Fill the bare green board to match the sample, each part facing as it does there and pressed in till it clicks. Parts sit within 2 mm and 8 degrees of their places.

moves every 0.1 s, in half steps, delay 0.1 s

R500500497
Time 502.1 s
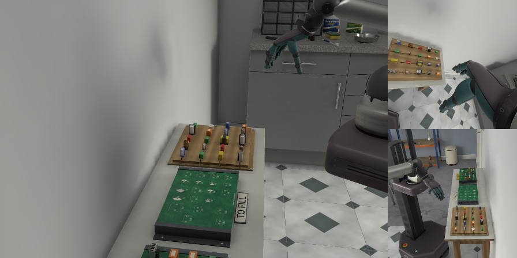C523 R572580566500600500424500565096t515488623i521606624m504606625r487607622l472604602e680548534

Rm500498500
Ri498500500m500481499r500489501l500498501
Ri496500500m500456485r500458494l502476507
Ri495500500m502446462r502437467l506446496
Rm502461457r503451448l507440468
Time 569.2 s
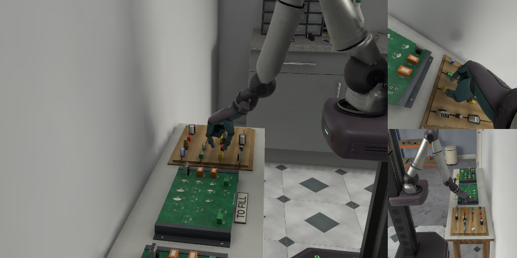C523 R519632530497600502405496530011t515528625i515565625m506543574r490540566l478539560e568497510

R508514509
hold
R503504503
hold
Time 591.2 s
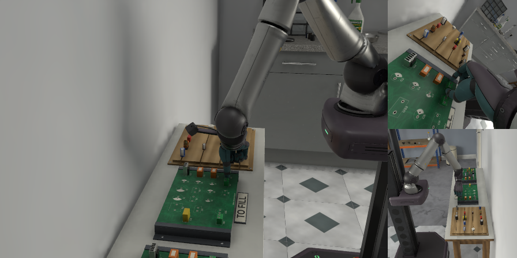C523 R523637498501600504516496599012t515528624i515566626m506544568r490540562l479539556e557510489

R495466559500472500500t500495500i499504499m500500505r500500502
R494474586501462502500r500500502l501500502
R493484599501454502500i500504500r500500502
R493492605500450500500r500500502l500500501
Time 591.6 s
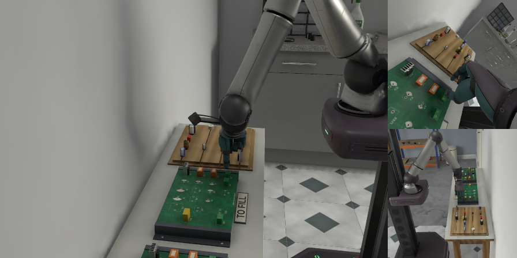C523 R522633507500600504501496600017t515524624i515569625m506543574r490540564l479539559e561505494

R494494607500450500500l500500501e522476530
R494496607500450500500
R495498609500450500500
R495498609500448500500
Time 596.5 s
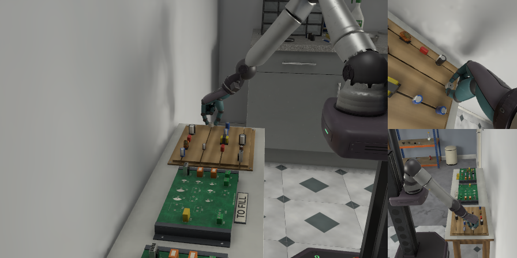C523 R515637593497600501402497518008t515530624i516561626m507544569r490540561l479540555e599519582

R501446406500498500500t501507499i501492498m500500497l500500498
R501468376m500500497r500501498l500501498
R501486358i501493498
R502494353t501509498m500501498r500502499
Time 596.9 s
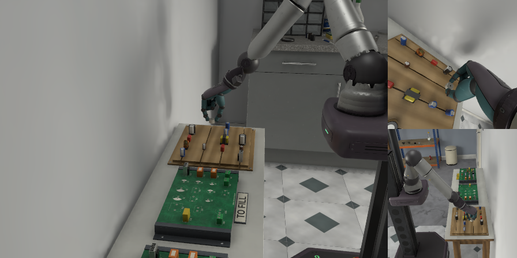C523 R514629578497600501401497517009t515528625i515561626m507544565r490541558l479541552e596508572

R504496352
R504498352i501492498r499501499
R504498352
R504498352
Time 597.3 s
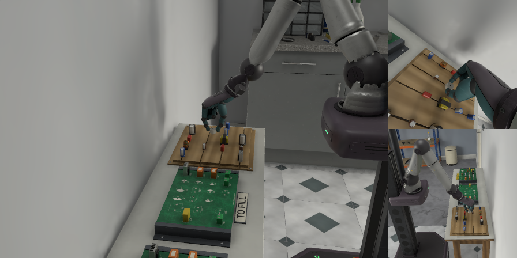C523 R514629554497600500401497517009t515529625i515561626m507545564r490542557l478541552e583500553

R504498352t501510497i501491497l500501499
R504498352m500500499r500501499e461486384
R504498352
R504498352
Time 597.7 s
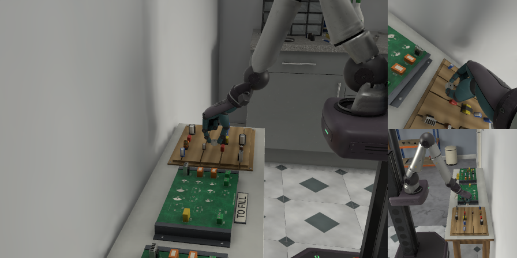C523 R514629530497600501402496517009t515529624i515561626m507545563r490543556l478542551e575496534

R504498352
R504500352
R504500352
R504500352e500506393
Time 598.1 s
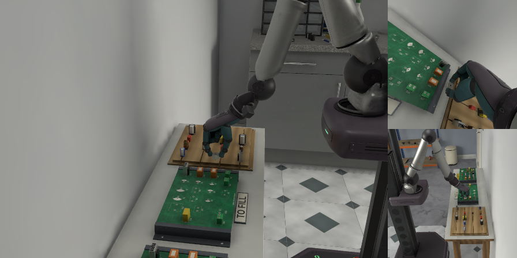C523 R515629507497600501401496517009t515529624i515561626m507545563r490543556l478542551e571495515

R503498351e506508399
R504498352i502490497
R504498352
R504500354t501511497i502489497
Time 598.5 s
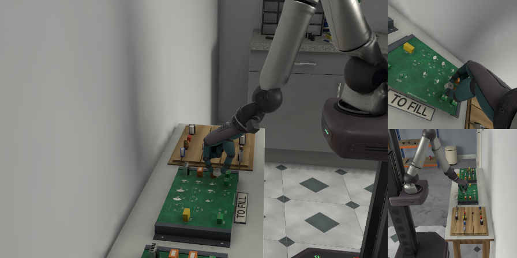C523 R514629483497600501401496517009t515529624i516561626m507545563r490543556l478542551e572496498

R504504359t501512497i501488496
R506512378t502513497i502487496
R506520408i502487496
R503524442t502512497i502489497
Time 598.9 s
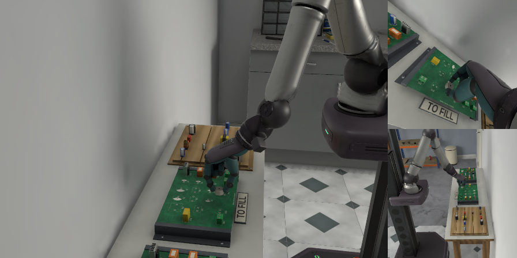C523 R515630461497600501401497517009t516529624i516561626m507545563r490543556l478542551e572499486

R503524471t501508498i501492498
R502520488499500503500
R501514497m500500501r500500501
R503510501l501499501
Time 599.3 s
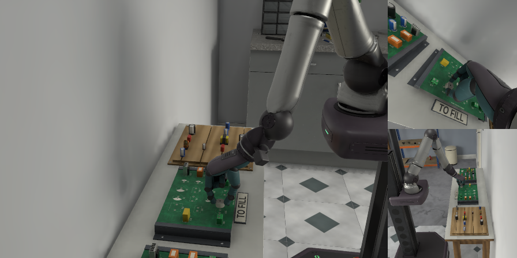C523 R515634455496600501401496517009t516529624i516562626m507545563r490543556l478542551e570503481

hold
R503504501500500500500
hold
R501500502
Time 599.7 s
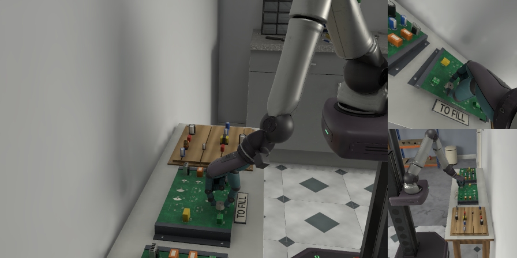C523 R515635455496600501402496517009t516529624i516562626m507545564r490543557l479541552e569504480

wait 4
R502498504
R502498506
hold
hold
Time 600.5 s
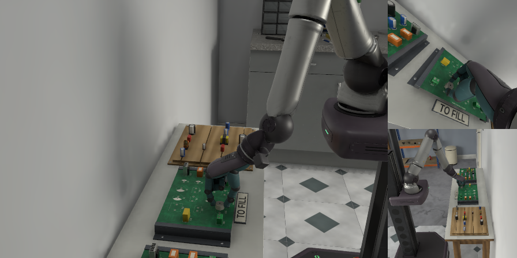C523 R515635456496600501402496517009t516529624i516562626m507545564r490543557l479541552e569504480

hold
hold
R503502501
R503504501
R503508501
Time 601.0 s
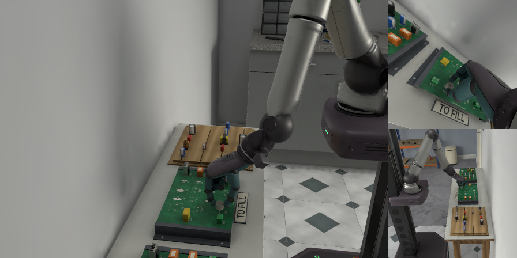C523 R515636456496600501402496517009t516529624i516562626m507545564r490543557l479541552e569504480

R503510501
R503512501
R501510502
R501508502
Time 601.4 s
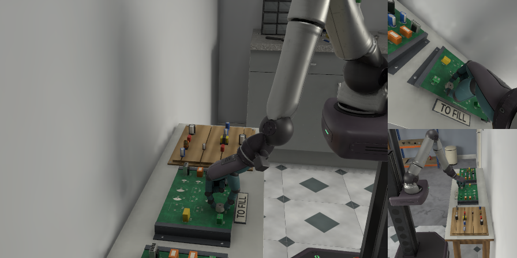C523 R515637456496600501402496517009t516529624i516562626m507545564r490543557l479541552e568505479

hold
R503502501
Ri501491497
hold
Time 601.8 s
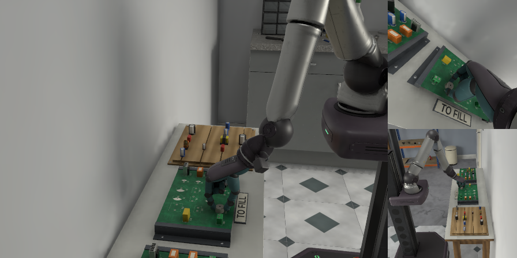C523 R515638456496600501402496517009t516529624i516561626m507545564r490543557l479541552e567506479

Rt501510498i501489497r500500499
Rt501512497i502488497m500500499l500501499
Rt501513496i502487496
Rt501507498i501493498
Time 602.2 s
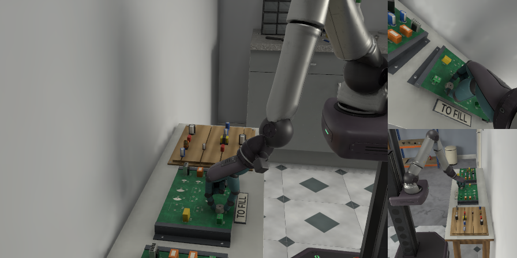C523 R515638456496600501402496517008t516530624i516561626m507545563r490543557l478542551e567506479

Rt500499500i499500500m500500501r500500501l500499501
Rt500497500i500502500
Rt500496500i500504500
Rt500496500i500504499
Rt500498500i500505499m500500501l501500501
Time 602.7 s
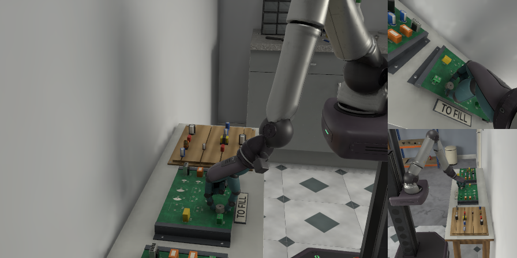C523 R515639456496600501402496517013t516527624i516564626m507545564r490543557l478541552e567506479

Rt499500500m500501503r500498504l501498503
Rm500499507r500499504l501498503
R501490502m499498508r500500504l501498503
R501478502i499499500r500501503l500500502
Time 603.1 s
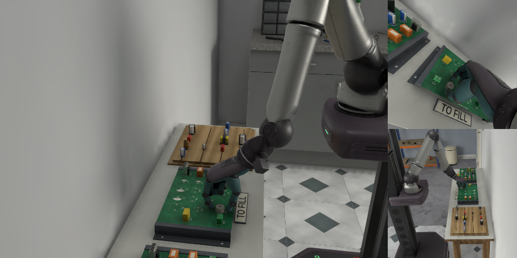C523 R515639456496600501402496517017t515525624i516568625m507545568r490541561l479539555e567506479

R505462515m500500502r500500502l500500502
R511448541m500500502r500500502l500500502
R519448575t500497500i500503500
R527462608i500504500r500499502l500500502
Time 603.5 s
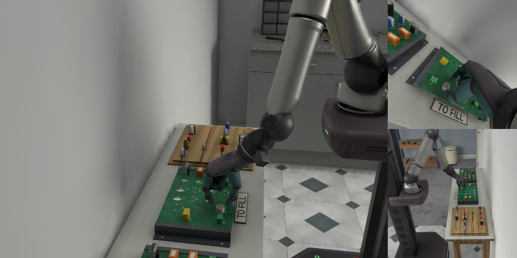C523 R515635457496600501402496517016t515525624i515568625m506543573r490542563l479539557e570503482

R535480631500502500500t500497500
R538492643
R539498646
R540498648
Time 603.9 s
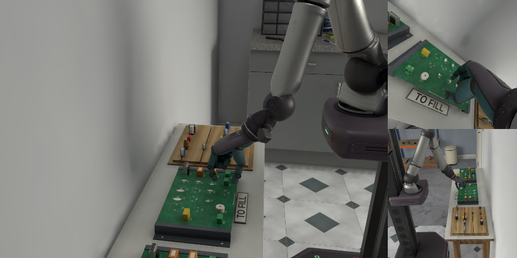C523 R520629477496600501402495517021t515522624i515572625m506543574r490541565l478539559e574496492

R540500648
R540498648
R541500646499500498500
R541500646
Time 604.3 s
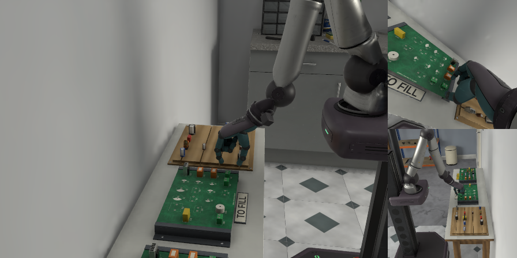C523 R525629501496600501402496518021t515522624i515572625m506543574r490541566l478539559e575493506

R540500648
R540500648
R540498648
R542498647
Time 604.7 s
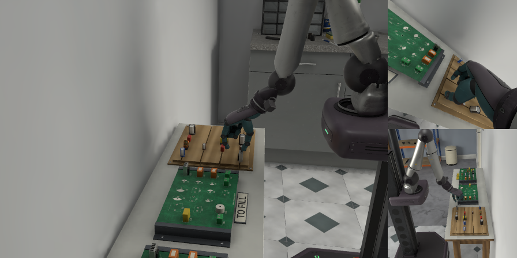C523 R531629524496600500402496518021t515522624i515572625m506543574r490541566l478539559e577492524

R541500644
R538504638502502499500e556510598
R531508617e546514585
R524512586e530514565
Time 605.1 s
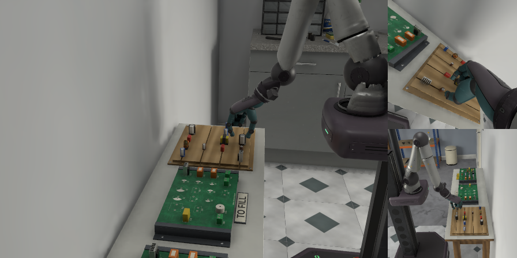C523 R537629547496600500402496518021t515522624i515572625m506543574r490541566l478539559e585493541

R517512554e514514542
R509510526e503510523
Re498506510
hold
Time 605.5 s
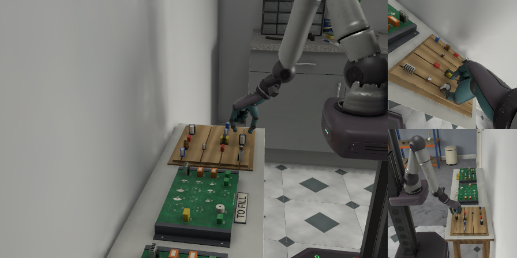C523 R540631558497600501402497519021t515522624i515572625m506543574r490541566l478539559e589495549

hold
hold
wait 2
R501500497
hold
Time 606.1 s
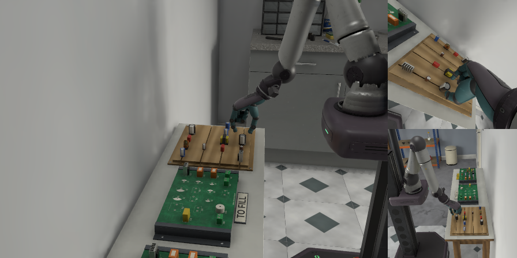C523 R540632559497600501402497519021t515522624i515572625m506543574r490541566l478539559e589495550

R501500497
hold
hold
R502508499500498500500
R502516499500496500500
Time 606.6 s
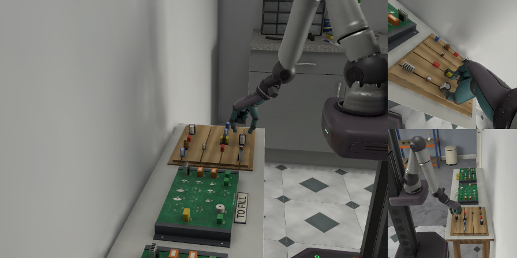C523 R540632558497600501402497519021t515522624i515572625m506543574r490541566l478539559e588495550

R502522499
R503524501t500506500i500496500
R503520501
R501514502t500505500i500496500
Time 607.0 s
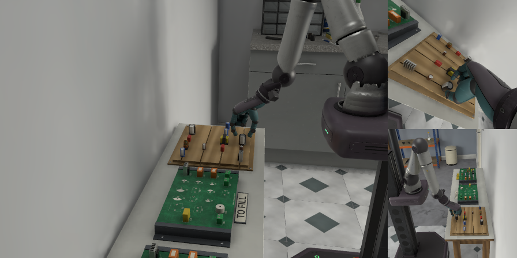C523 R540635558497600501402497517017t515525624i515570625m506543574r490541566l478539559e586498552

R500508500t500504500i500496500
Rt500504500i500496500
Rt500504500i500495500
Rt500501500i500499500
Rt501506498i501494498m500501499l501501499
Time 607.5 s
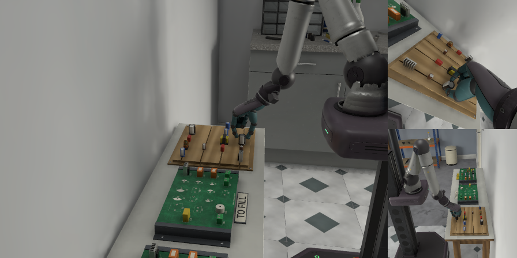C523 R540637559497600501402497517011t515529625i515566626m506543574r490541566l478539559e584499554

Rt502512496i502489496m500500497r500500497l501501498
R502492499t502516495i502485495m500500497l501500497
R502480499i502486496m500500497r500500497l501500497
R497458493t501515496m500500497r500500497
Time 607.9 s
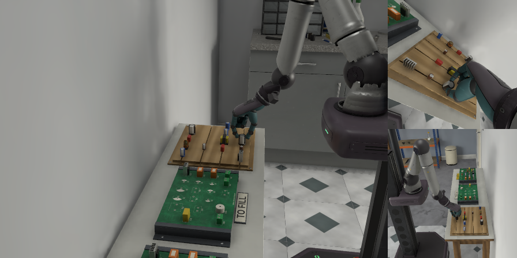C523 R540637559497600501402497517009t515530624i516565625m506543572r490541563l479539557e584499553

R489436479m500500497r500500497l500500498
R473432453m500500497r500500497l500500498
R452448420
R434470393m500500497r500501497l500501498
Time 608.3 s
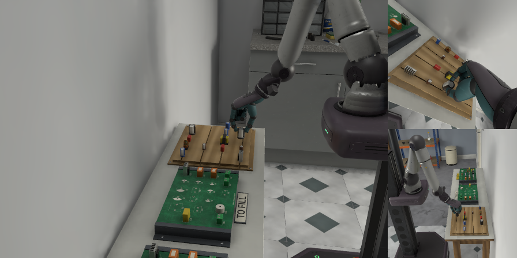C523 R538629556497600501402497517009t515530624i516565625m506544568r490540560l479539554e590493546

R423486378
R422494375m500500497l500501498
R421496373501500502500m500501498r499501499
R421498373
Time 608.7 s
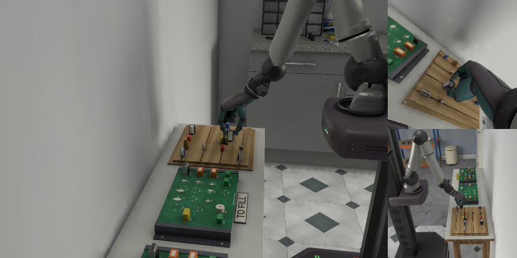C523 R527625538497600501402497517009t515530624i516565625m506544565r491541557l479540552e584491531

R420498371
R420498371m500501499r500501499l500501499
R420498371
R423498372501500502500
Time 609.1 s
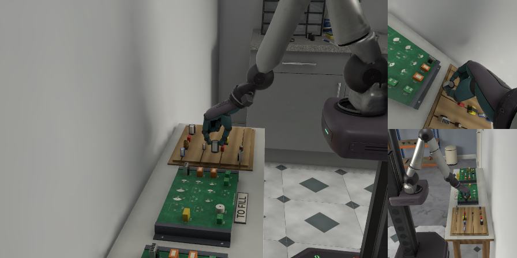C523 R513625518497600501402496517010t515530624i516565625m506545563r490542557l478541551e576492514

R423498372
R424500374
R424504376
R433508392
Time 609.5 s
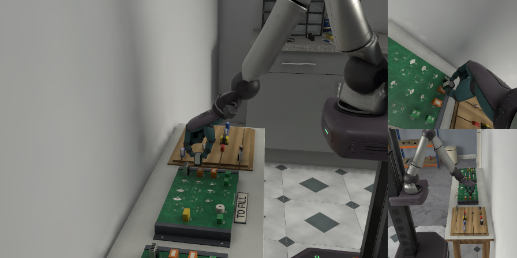C523 R501625498496600502402496517010t515530624i516565625m506545563r490543556l478542551e572497492

R450516415
R468520446
R484522474
R495518489
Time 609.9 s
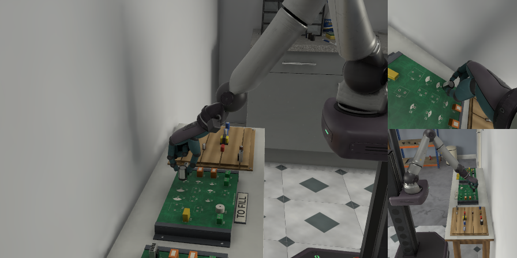C523 R491628483496600502402496517010t515530624i516565625m506545563r490543556l478542551e572506473

R501514497
R502510499
R501508502
hold
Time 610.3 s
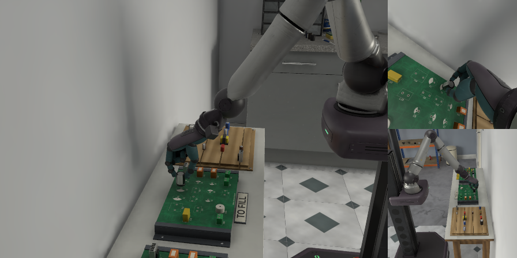C523 R490630481496600502402496517010t515530624i516565625m506545563r490543556l478542551e570507473

hold
hold
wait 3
R504498505
hold
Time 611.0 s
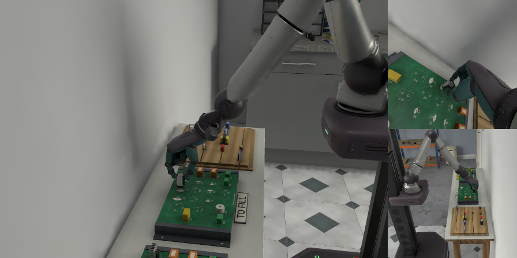C523 R490631482496600502402496517010t515530624i516565625m506545563r490543556l478542551e569508473

hold
hold
R501498502
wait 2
R503500501
R503504501
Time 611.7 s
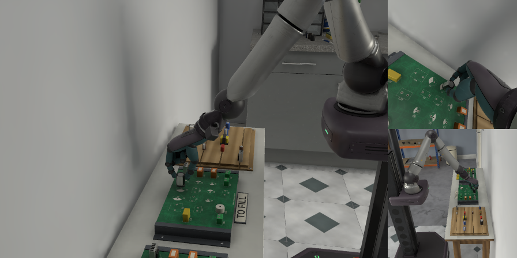C523 R490631482496600502402496517010t515530624i516565625m506545563r490543556l478542551e569508474

R503506503
R502510504
R503510501
R503510501
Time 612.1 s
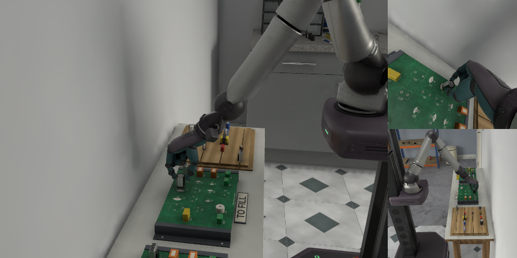C523 R490632482496600502402496517010t515530624i516565625m506545563r490543556l478542551e568508474

R503510501
hold
R503508501
hold
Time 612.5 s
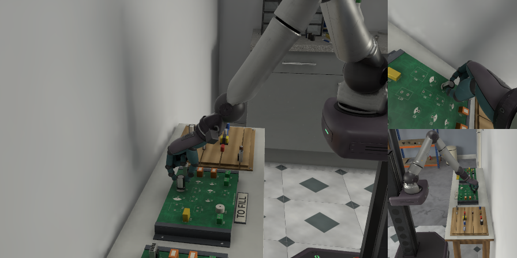C523 R490633482496600502402495517010t515531624i516565625m506545563r490543556l478542551e567508475

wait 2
R503502501t501507498i501493498
R503498501t501500500i500499500
Rt500498500i500502500
Rt500497500i500503500
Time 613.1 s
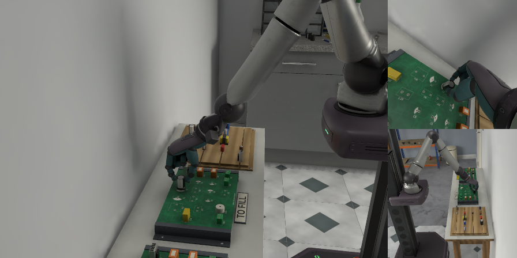C523 R490633482496600502402495517010t515530624i516565625m506545563r490543556l478542551e567509475

hold
hold
Rt500498500m500499505r500498503l500499501
R502496504t500498500m500499506r500498506l501498505
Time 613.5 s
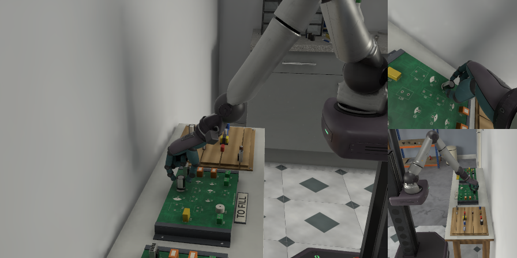C523 R490634482496600502402496517015t515527624i516569625m506545563r490543556l478542551e567509474

R503484503501498502500m500500506r500498506l500499504
R507474506501496502500m500500506r500500503l501499506
R519464518500486500500t500499500i499500500m500500502r500500502
R530462533500472500500t500496500i499503500m500500502r500500502l501499504
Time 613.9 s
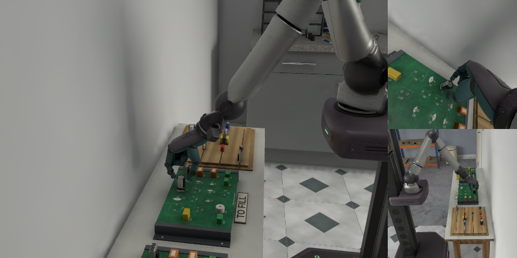C523 R491631482495600502401495516016t515525624i516569625m506544571r490540562l479539557e568507475

R541466545499460498500m500500502r500500502l500500502
R546474550498452501500r500500502
R550482550498450501500r500500502
R551488552498448501500m500499501
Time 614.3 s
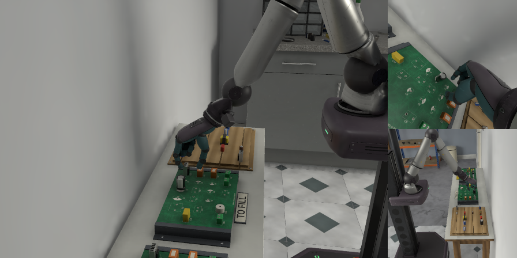C523 R497627489496600501400496495021t515522624i515572625m506544573r490540565l479539560e568499497

R553492551498448501500
R554494553498448501500
R554496553497448499500
R552498556497448499500
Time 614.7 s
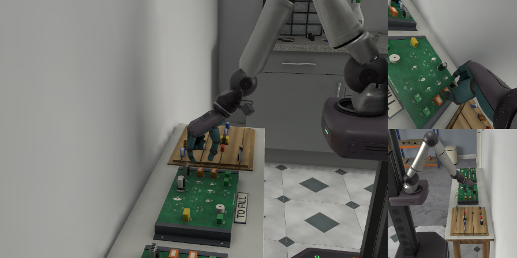C523 R505626497496600500406496467021t515521624i515572625m507543574r490540566l479539560e569497525

R552498556497448499500
R553498558498448501500
R551496558498448501500
R550496559498448501500
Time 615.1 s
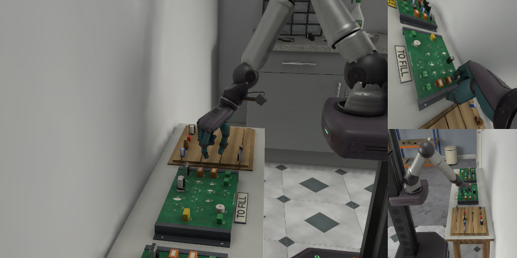C523 R514626505497600498420497441021t515521624i515572625m507543574r490540566l479539560e577504554

R549496557500450500500
R549496557500450500500
R551496557500450500500
R551498557498448501500
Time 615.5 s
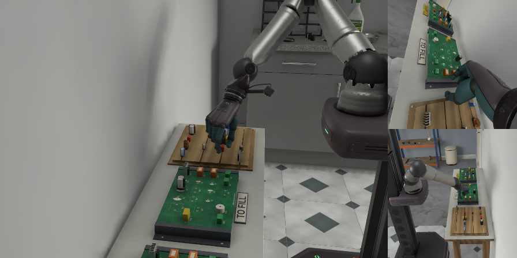C523 R522626514498600498439497420021t515521624i515572625m507543574r490540566l479539560e592521582

R552502554498448501500
R551506552500448500500
R551514548500450500500
R546522546500456500500
